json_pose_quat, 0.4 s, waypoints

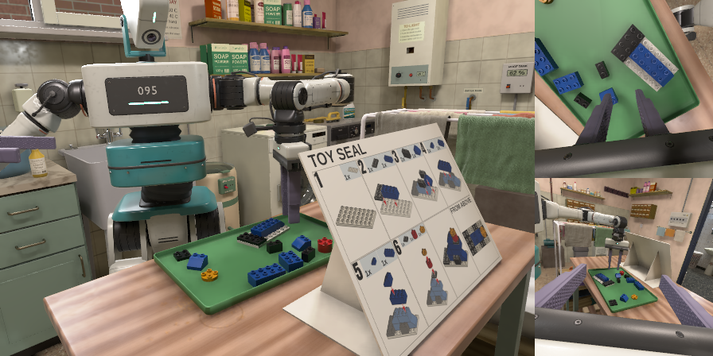R 424 -192 257, 9 99 -7, 100 -9 0, 128. L 429 303 73, -1 0 -100, -100 1 1, 41. Base. Camera 1170 96 358, -95 20 -25, 22 98 -4
{"right": {"position": [0.424, -0.192, 0.257], "rotation": [0.459, -0.540, -0.494, -0.504], "gripper": 0.128}, "left": {"position": [0.429, 0.303, 0.073], "rotation": [0.005, 0.704, -0.710, -0.002], "gripper": 0.041}, "base": [0.000, 0.000, 0.000]}

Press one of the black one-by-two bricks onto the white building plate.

{"left": {"position": [0.492, 0.310, 0.063], "rotation": [0.000, 0.494, -0.869, -0.001]}, "base": [-0.001, 0.000, 0.000]}
